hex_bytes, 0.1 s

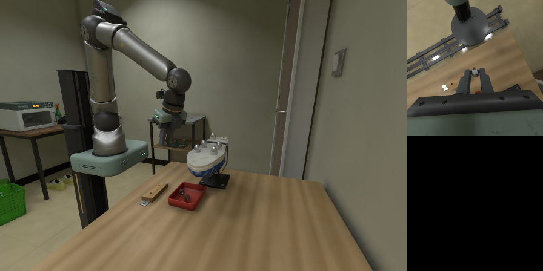R -138 187 641, -28 93 23, 66 1 75, 18. Base. Camera 348, 0 25 97, 100 -1 0

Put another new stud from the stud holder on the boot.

7CC86A707816658829FFF800800800
